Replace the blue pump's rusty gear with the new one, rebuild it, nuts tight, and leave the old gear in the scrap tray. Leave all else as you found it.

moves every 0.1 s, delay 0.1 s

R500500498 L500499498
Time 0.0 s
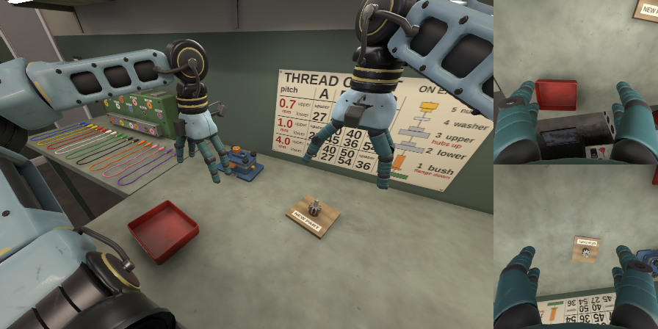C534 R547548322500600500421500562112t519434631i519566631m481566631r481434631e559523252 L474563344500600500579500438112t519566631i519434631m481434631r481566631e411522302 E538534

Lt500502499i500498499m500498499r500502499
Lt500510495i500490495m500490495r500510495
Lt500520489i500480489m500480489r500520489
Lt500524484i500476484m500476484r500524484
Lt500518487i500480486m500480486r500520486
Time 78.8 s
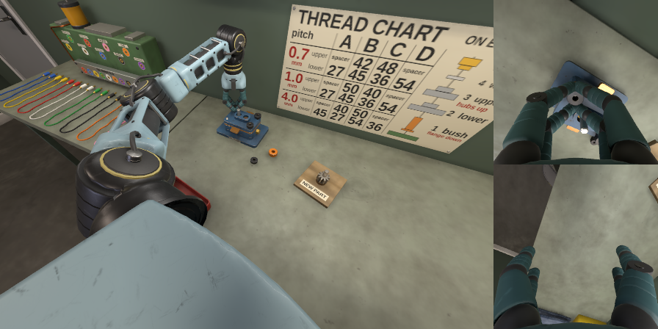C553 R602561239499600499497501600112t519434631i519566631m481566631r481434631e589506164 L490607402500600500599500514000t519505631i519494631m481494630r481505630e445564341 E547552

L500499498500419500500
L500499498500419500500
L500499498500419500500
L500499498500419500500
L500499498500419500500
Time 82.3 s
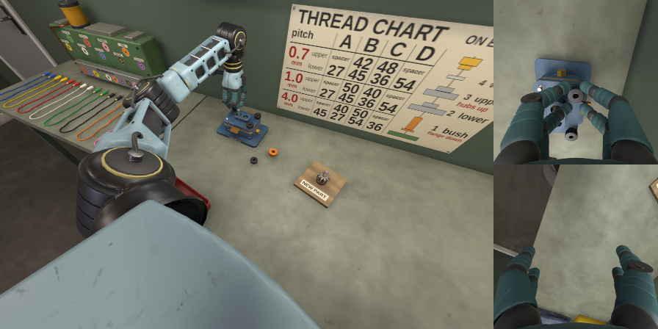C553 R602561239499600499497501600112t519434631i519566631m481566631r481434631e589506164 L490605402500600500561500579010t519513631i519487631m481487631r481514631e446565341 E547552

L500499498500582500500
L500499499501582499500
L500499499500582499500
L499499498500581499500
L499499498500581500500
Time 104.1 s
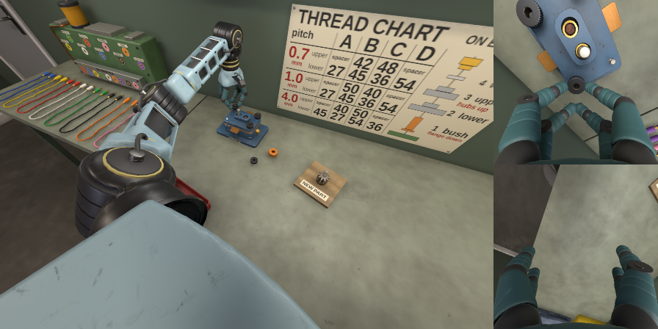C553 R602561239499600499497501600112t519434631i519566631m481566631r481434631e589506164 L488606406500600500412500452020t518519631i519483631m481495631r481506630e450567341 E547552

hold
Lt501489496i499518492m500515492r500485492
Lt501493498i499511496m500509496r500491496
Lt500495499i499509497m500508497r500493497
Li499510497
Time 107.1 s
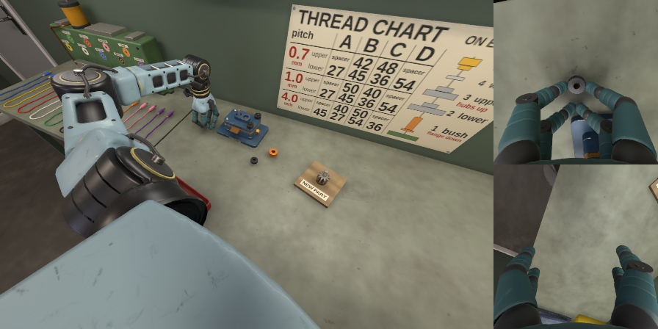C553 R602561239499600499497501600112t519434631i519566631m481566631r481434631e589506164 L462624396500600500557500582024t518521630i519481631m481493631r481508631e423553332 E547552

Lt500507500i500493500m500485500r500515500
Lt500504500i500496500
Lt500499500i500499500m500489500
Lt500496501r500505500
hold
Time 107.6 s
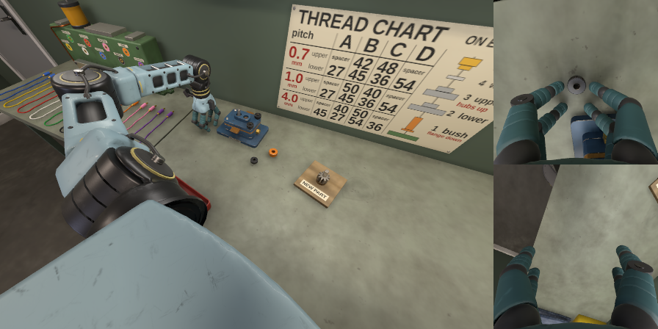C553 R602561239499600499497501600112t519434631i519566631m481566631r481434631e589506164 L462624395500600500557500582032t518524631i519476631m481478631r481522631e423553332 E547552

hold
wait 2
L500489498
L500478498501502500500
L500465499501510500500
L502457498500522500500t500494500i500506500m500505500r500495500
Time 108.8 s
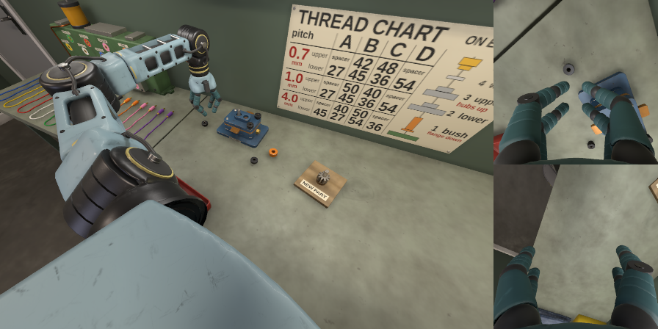C553 R602561239499600499497501600112t519434631i519566631m481566631r481434631e589506164 L466601395500600500594500533014t518515632i519484631m481484631r481516631e423552332 E547552

L531475495500576500500t500493498i500510497m500509497r500491497
L535484495500576500500t500499500i500501500m500502500r500499500
L539490494500576500500m500500501r500500501
L542496494500576500500t500503501
L546500494500577500500
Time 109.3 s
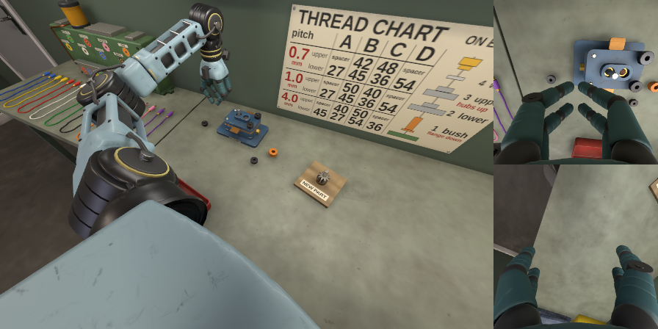C553 R602561239499600499497501600112t519434631i519566631m481566631r481434631e589506164 L479593393500600500577500436007t518512631i519489631m481488631r481512631e433560337 E547552

L549503493500577500500e534509513
L553506493500576500500e535505512
L555507493501573500500i500499500e535501511
L555508493501567500500e535498510
L548506493501555499500e532497509
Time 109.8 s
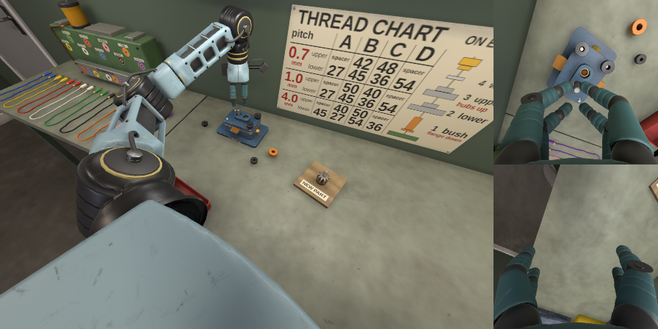C553 R602561239499600499497501600112t519434631i519566631m481566631r481434631e589506164 L499595391500600500485500401009t518513631i519487631m481487631r481513631e447562342 E547552

L539504494500542499500e526496506
L525502496500526499500e517498503
hold
hold
hold
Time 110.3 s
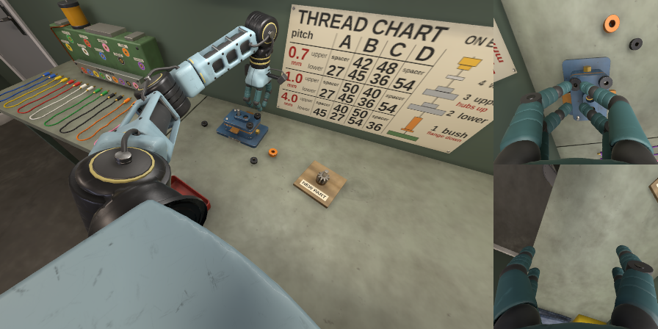C553 R602561239499600499497501600112t519434631i519566631m481566631r481434631e588506164 L511597390500600500443500418010t518513631i519487631m481487631r481513631e453561344 E547552

hold
hold
L500510498500504500500
L499520498500508501500
L499526498500511501500
L499526498500511500500t500494500i500505500m500505500r500495500
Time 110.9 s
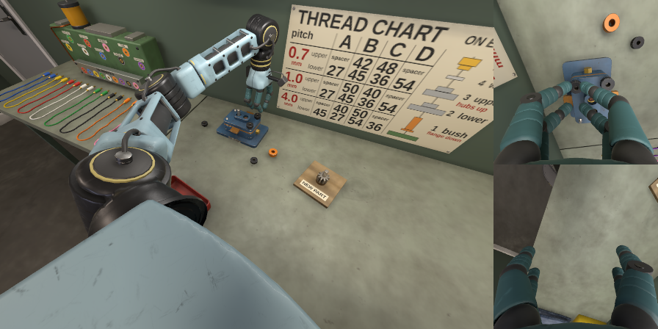C553 R602561239499600499497501600112t519434631i519566631m481566631r481434631e589506164 L512600390500600500438500421010t518513631i519487631m481487631r481513631e453563343 E547552

L499520499
L500513499t500494500m500505500r500495500
L500506499t500495500i500505500m500505500r500495500
Li500505500m500504500r500495500
Lt500497499i500504499m500504499r500496499
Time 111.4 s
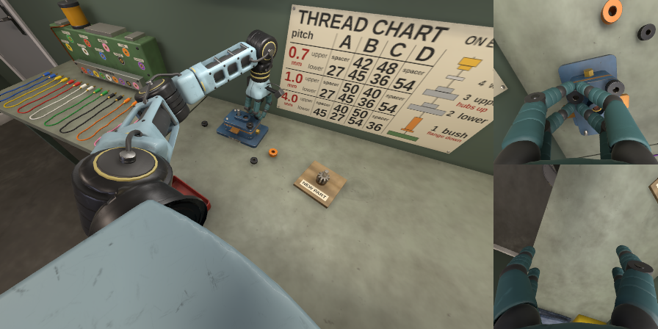C553 R602561239499600499497501600112t519434631i519566631m481566631r481434631e589506164 L512607390500600500432500427000t518506632i519492631m481493631r481508631e452564343 E547552

Lt500492496i500510495m500511495r500489495
Lt500490495i500514493m500515493r500486493
Lt500488494i500517491m500518491r500483491
L500500499500496500500
L500500498500476500500
L500499498500452500500
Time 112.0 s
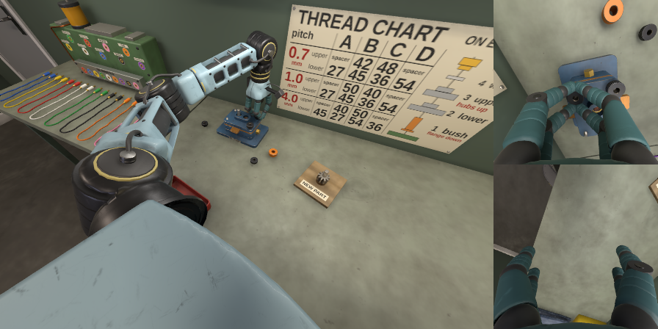C553 R602561239499600499497501600112t519434631i519566631m481566631r481434631e589506164 L512607390500600500437500423000t519505631i519494631m481495631r481506631e452564343 E547552

L500499498500432500500
L500499499500423500500
L500499499501419500500
L500499499501418500500
L500500498500418500500
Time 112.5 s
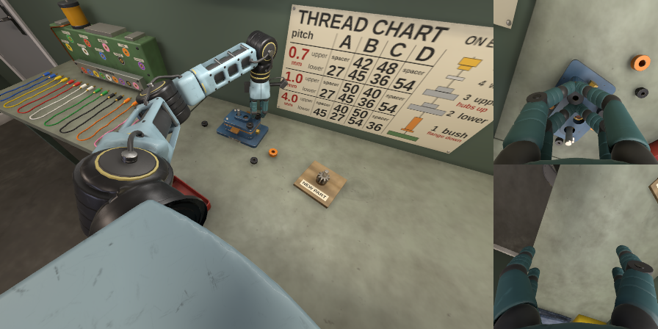C553 R602561239499600499497501600112t519434631i519566631m481566631r481434631e589506164 L512607390500600500519500402000t519505631i519494631m481495631r481506631e452565343 E547552

L500500498500418500500
L500500499500418500500
L499500499500418500500
L499499499500418500500e504507499
L499500498500418500500
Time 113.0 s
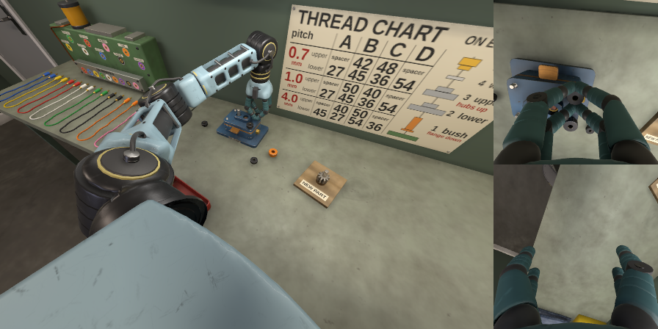C553 R602561239499600499497501600112t519434631i519566631m481566631r481434631e589506164 L512607390500600500596500473000t519504631i519494631m481495631r481506631e453566343 E547552

L500500498500418500500
L500500498500418500500
L500500498500418500500
L500500498500418500500
L500500498500418500500e507509499
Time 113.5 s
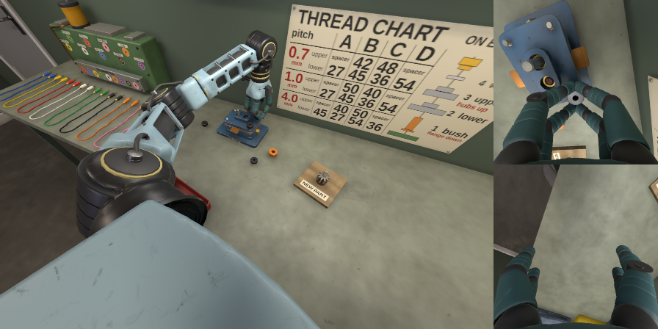C553 R602561239499600499497501600112t519434631i519566631m481566631r481434631e589506164 L512607390500600500558500581000t519505631i519494631m481495631r481506631e454569342 E547552

L500500498500418500500e504505499
L500500498500418500500
L500500498500418500500
L500500498500417500500e502499501
L500500499500417500500
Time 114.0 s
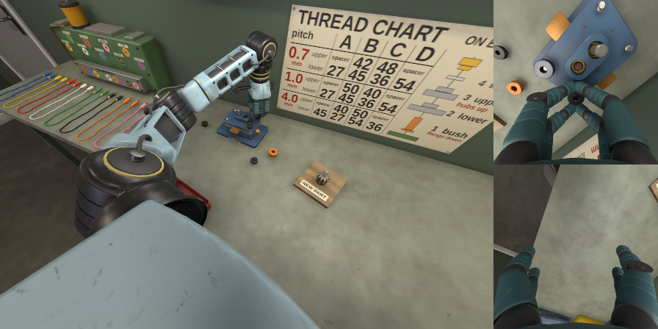C553 R602561239499600499497501600112t519434631i519566631m481566631r481434631e589506164 L512607390500600500453500588000t519504631i519494631m481495631r481506631e455571341 E547552

L500500499500418500500
L499499499500418500500i500514493m500516492
L499499499500418500500t500495496i500509495m500511494r500489494
L499500499500422500500t500503499i500499499m500500498r500500498
L499500498500442499500t500509501i500492501m500493500r500507500
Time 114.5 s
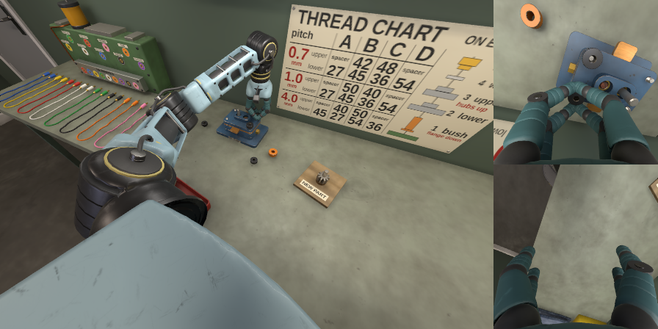C553 R602561239499600499497501600112t519434631i519566631m481566631r481434631e588506164 L512607390500600500400500497000t519504629i519496629m481494631r481506630e456572341 E547552

L499499498t500510502i500490502m500493500r500507501
Lt499509501i500490502r500507501
L500499499500495500500t500504500i500495501r500506501
L500499499t500501500i500498500r500502500
Lt500499500
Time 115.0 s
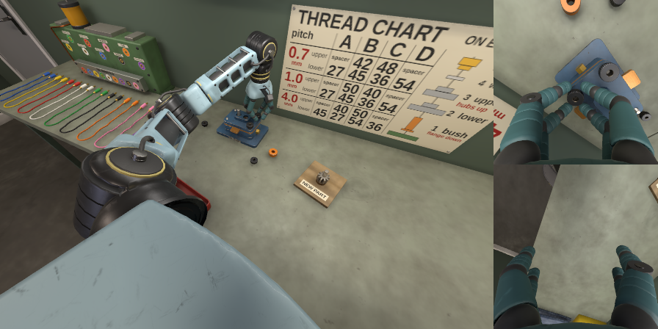C553 R602561239499600499497501600112t519434631i519566631m481566631r481434631e589506164 L512607390500600500405500468012t519514631i519486631m481487631r481514631e456573341 E547552

Li500501500
L499499499500505500500
L499497499500525500500
L499495499500549500500
L500495499500567500500
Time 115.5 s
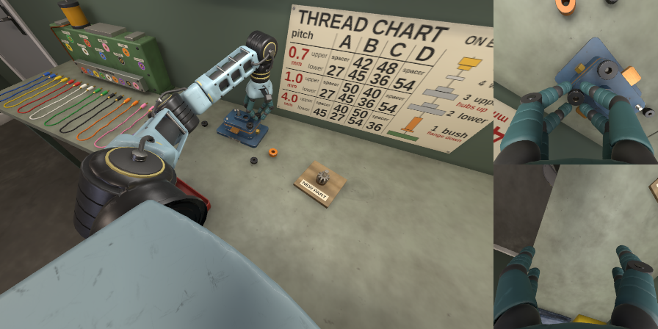C553 R602561239499600499497501600112t519434631i519566631m481566631r481434631e589506164 L511606390500600500401500488010t519513631i519487631m481487631r481514631e456572341 E547552

L500496499500576500500
L500498499500579500500
L499499499500581500500
L499499499500581500500
L499499499500581500500
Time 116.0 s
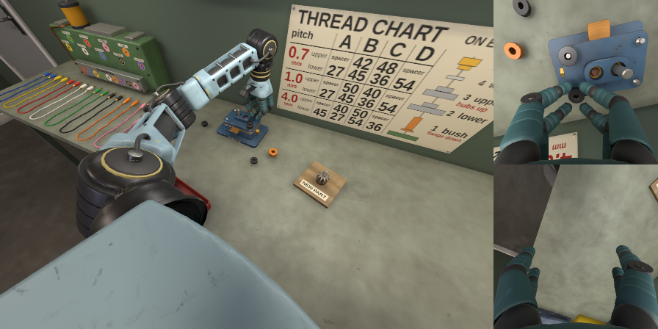C553 R602561239499600499497501600112t519434631i519566631m481566631r481434631e589506164 L511606390500600500441500580009t519513631i519487631m481487631r481514631e454569342 E547552

L499499499500581500500
L499499499500582500500
L499499499500582500500
L500499498500581500500
L500499498500581500500
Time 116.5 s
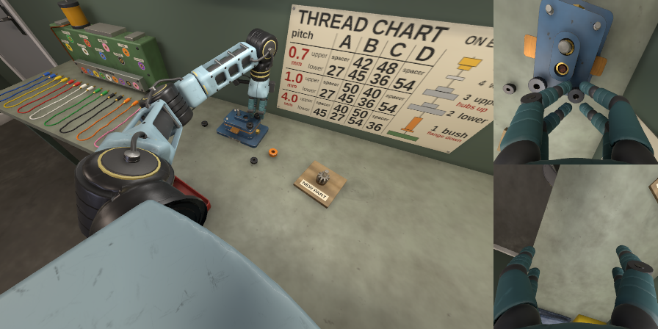C553 R602561239499600499497501600112t519434631i519566631m481566631r481434631e588506164 L512606389500600500545500589011t519513631i519486631m481487631r481514631e453566343 E547552

L498500500500581500500
L498500500500582500500
L499500500500581500500
L500499499500581500500
L500499498500581500500
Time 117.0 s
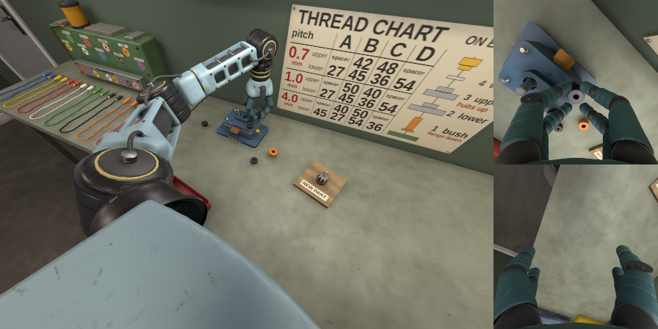C553 R602561239499600499497501600112t519434631i519566631m481566631r481434631e589506164 L511606390499600500600501500010t519513631i519487631m481487631r481514631e453565343 E547552

L500499498500582500500
L499499499500582500500
L499499499500581500500
L499499499500581500500
L499500499499581500500
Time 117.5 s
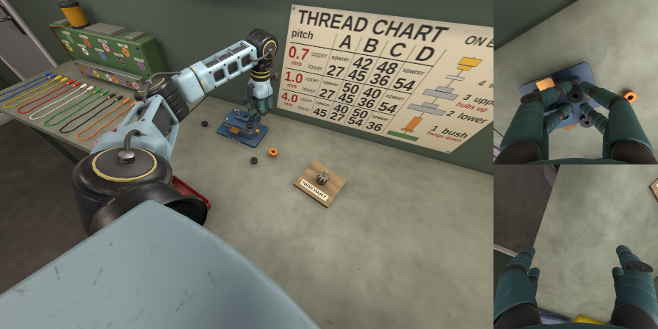C553 R602561239499600499497501600112t519434631i519566631m481566631r481434631e589506164 L511606390500600500545501411010t519513631i519487631m481487631r481514631e452563343 E547552

L500501499499581500500t500496500i500505500m500504500r500495500
L500503499499581500500
L500503499500577500500t500496500i500505500r500495500
L499502499500557500500t500495500i500505500m500504500r500495500
L499501499500533500500i500505500m500504501r500495500
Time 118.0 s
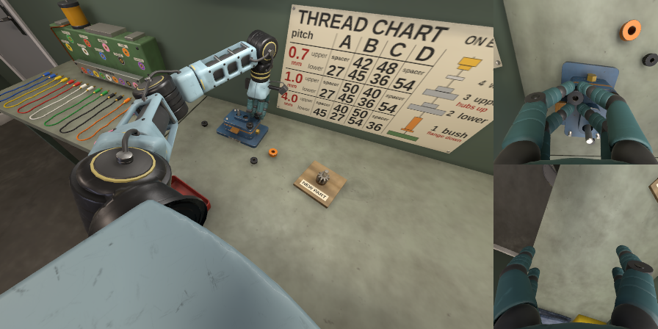C553 R602561239499600499497501600112t519434631i519566631m481566631r481434631e589506164 L511607390500600500446500416000t519508631i519492631m481492630r481509631e451562343 E547552

Lt500496500r500498500
Lt500498499i500505498m500502499r500496499
Lt500493497i500512494m500509495r500489495
Lt500489495i500518491m500515492r500483492
L500500499500496500500t500488495i500519491m500516492r500483491
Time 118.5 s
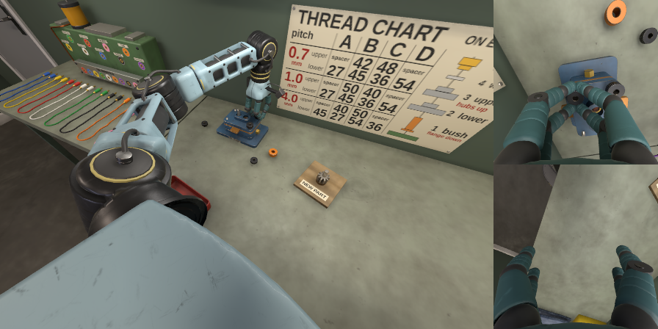C553 R602561239499600499497501600112t519434631i519566631m481566631r481434631e589506164 L511607390500600500436500423000t519505631i519494631m481494631r481506631e451562343 E547552

L500499498500476499500t500489495i500518491
L500499499500452499500
L500499499500433499500
L500499499500424500500
L500499498500421500500
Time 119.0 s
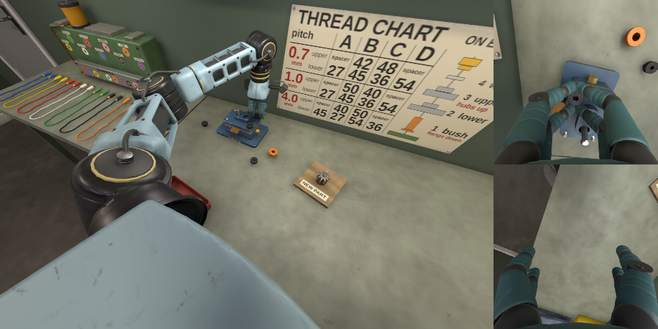C553 R602561239499600499497501600112t519434631i519566631m481566631r481434631e589506164 L512607390500600500480500402000t519505631i519494632m481494631r481505631e451562343 E547552

L500499498500420500500
L500499498500419500500
L500499499500419500500
L500499499500418500500
L500499499500419500500
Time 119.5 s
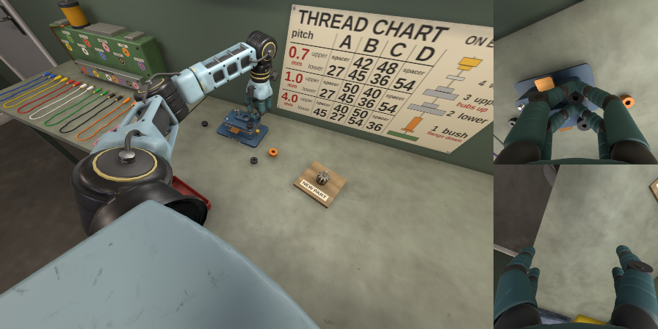C553 R602561239499600499497501600112t519434631i519566631m481566631r481434631e589506164 L512607390501600500584499446000t519505631i519494632m481494631r481505631e452564343 E547552

L500499498500419500500
L500499498500419500500e505507500
L500499498500419501500
L500499498500418500500
L500499498500418500500
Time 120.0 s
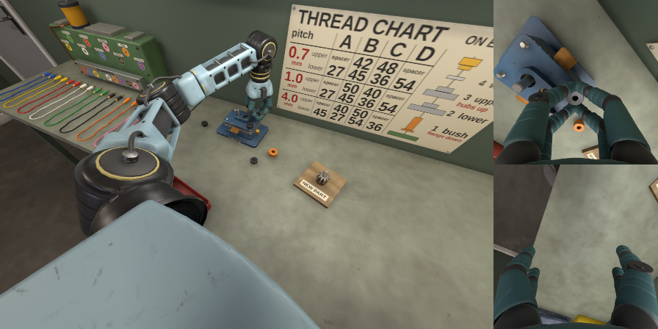C553 R602561239499600499497501600112t519434631i519566631m481566631r481434631e589506164 L512607390500600500587500550000t519505631i519494632m481494631r481505631e453566342 E547552

L500499498500419500500
L500499498500419500500
L500499498500419500500
L500499498500419500500
L500499498500419500500
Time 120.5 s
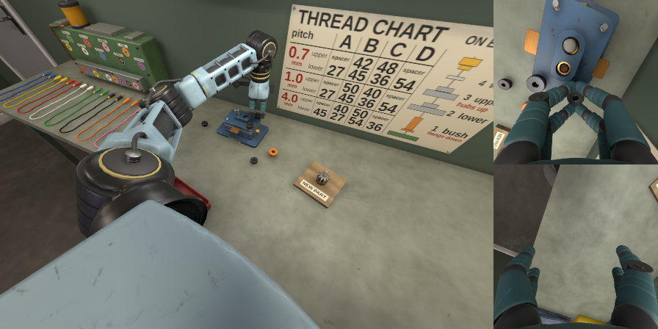C553 R602561239499600499497501600112t519434631i519566631m481566631r481434631e589506164 L512607390500600500494500600000t519505631i519495632m481494631r481505631e453568342 E547552

L500499498499419500500
L500499499500418500500
L500499499500418500500
L500499499500419500500
L500499499500419500500t500495497i500509495m500510495r500490495e508510498
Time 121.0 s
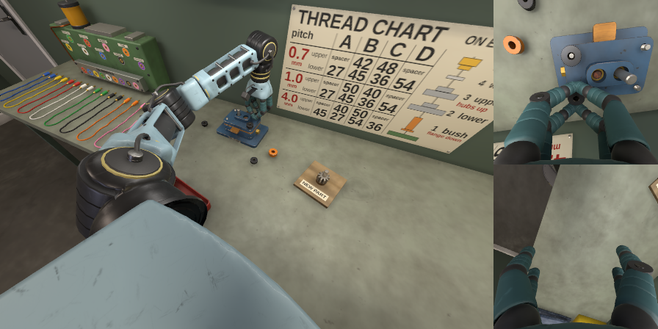C553 R602561239499600499497501600112t519434631i519566631m481566631r481434631e589506164 L512607390500600500408500540000t519504631i519497631m481494631r481505631e454570342 E547552

L500499498500423500500t500503499i500499498m500501498r500500498
L499499498500443500500t500508500i500491500m500494500r500507500
L499499498500467500500t499509501i500489501m500493500r500508500
Lt499507501i500489501m500494501r500508501
Li500494501m500497501r500506501
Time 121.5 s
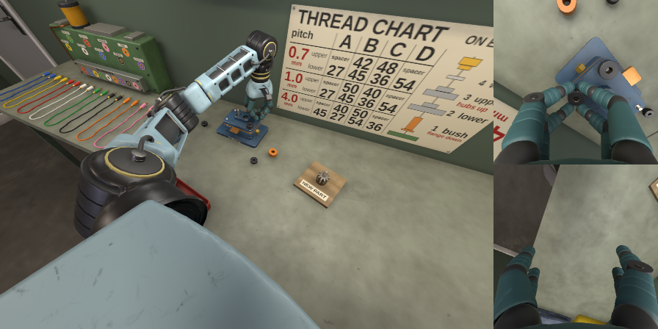C553 R602561239499600499497501600112t519434631i519566631m481566631r481434631e588506164 L511607389500600500404500471006t519512631i519489631m481489630r481511630e456572341 E547552

Lt500501500i500499500r500502500
hold
L500499499500504500500t500499500r500499500
L500497499500524500500
L500494499500548500500
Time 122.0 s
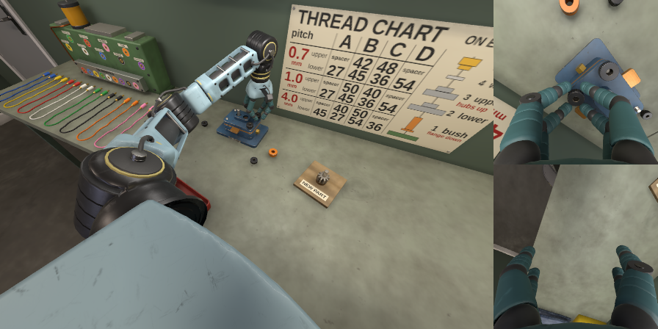C553 R602561239499600499497501600112t519434631i519566631m481566631r481434631e589506164 L512607389500600500403500475010t518513631i519486631m481487631r481514631e456572341 E547552

L499494499500567500500
L499496499500576500500
L499498499500580500500
L499499499500581500500
L500499499500581499500
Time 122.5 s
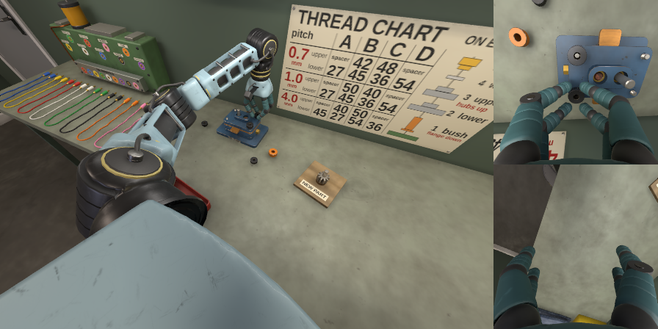C553 R602561239499600499497501600112t519434631i519566631m481566631r481434631e589506164 L511605390500600500425500567010t518513631i519487631m481487631r481513631e454569342 E547552

L500500499500581500500
L500499499500581500500
L499499499500581500500
L499499499500581500500
L499499499500581499500
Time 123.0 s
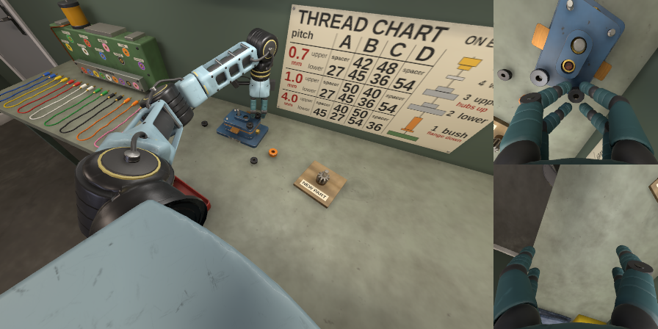C553 R602561239499600499497501600112t519434631i519566631m481566631r481434631e589506164 L512605390500600500515500599010t518513631i519487631m481487631r481513631e454567342 E547552

L499499499500581500500
L499499499500581500500
L500499499501581500500
L500500499500581500500
L500499499500581499500
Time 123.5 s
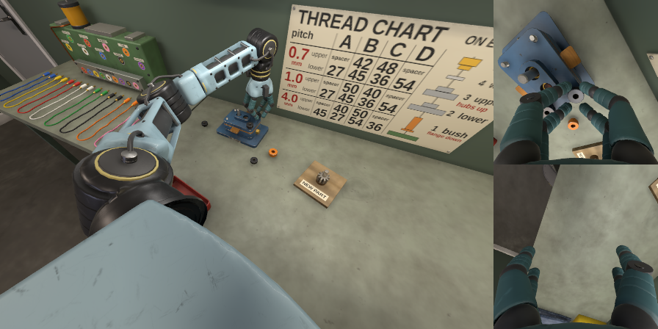C553 R602561239499600499497501600112t519434631i519566631m481566631r481434631e589506164 L512605390500600500595500532010t518513631i519487631m481487631r481513631e453565343 E547552

L499499498500581500500
L499499498500581500500
L499499499500581500500
L500499499500581500500
L500499499500581500500
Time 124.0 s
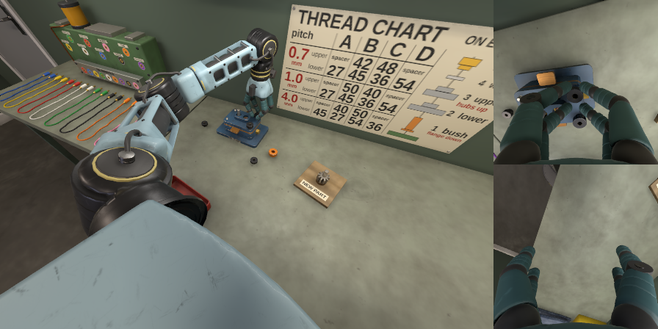C553 R602561239499600499497501600112t519434631i519566631m481566631r481434631e589506164 L512605390500600500563500423010t518513631i519487631m481487631r481513631e452563343 E547552

L500500499500581500500
L499501499500581500500t500496500i500505500m500505500r500495500
L499502499500581500500
L499503499500577500500t500496500m500505500
L500503499500557500500t500496500i500505500m500505500r500495500
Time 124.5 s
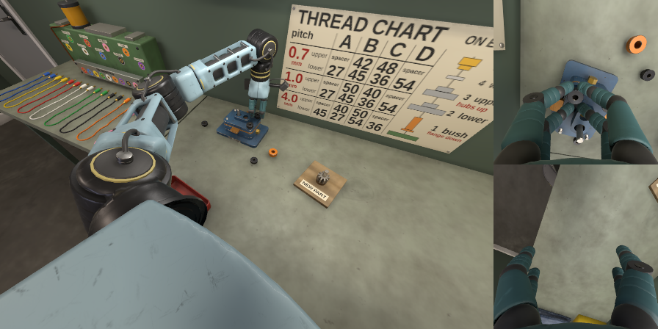C553 R602561239499600499497501600112t519434631i519566631m481566631r481434631e589506164 L511606390500600500460500408002t518509631i519491631m481492631r481509631e451562343 E547552

L500502499500533500500t500496500i500505500m500504500r500495500
Lt501500500i500501500m500501500r500499500
Lt500495498i500508496m500508496r500492496
Lt500491496i500514493m500514493r500486493
Lt500489495i500517491m500517491r500483491
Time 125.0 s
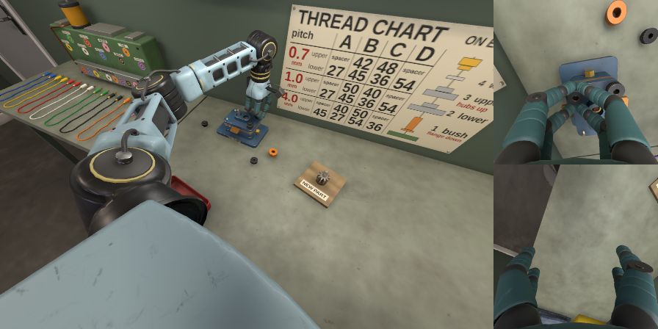C553 R602561239499600499497501600112t519434631i519566631m481566631r481434631e589506164 L512607390500600500436500423000t519506631i519494631m481495631r481507631e451562343 E547552

L500499498500496500500t500493497i500511495m500512495r500488495
L500499498500476500500t500493497i500512495
L500499498499452500500t500492496i500513493m500514493r500486493
L500499498499433500500t500493497i500512495m500513494r500488494
L500499498500424500500t500492496i500513494m500514493r500487493
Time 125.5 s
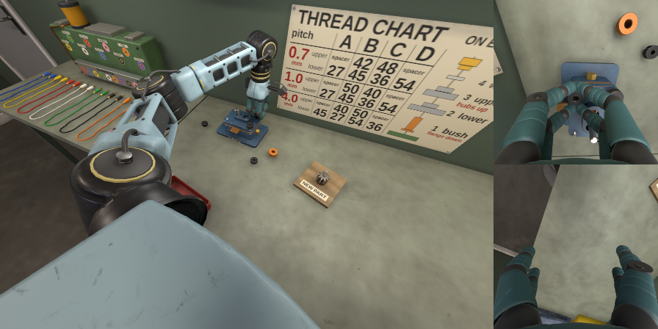C553 R602561239499600499497501600112t519434631i519566631m481566631r481434631e589506164 L512607390500600500470500405000t519506630i519494631m481495631r481506631e452562343 E547552

L500499498500420500500t500491496i500515493m500516492r500485493
L500499498501419500500t500490495i500515492m500517491r500484492
L500499499501419500500
L500499499500419500500m500515492
L500499499500419500500
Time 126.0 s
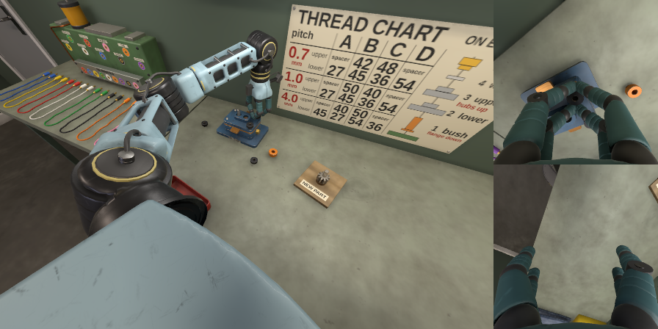C553 R602561239499600499497501600112t519434631i519566631m481566631r481434631e589506164 L512607390500600500562500421000t519505630i519494631m481496630r481504630e452563343 E547552

L500499499500418500500
L500499498500418500500
L500499498500419500500e503507499
L500499498500419500500
L500499498500419500500
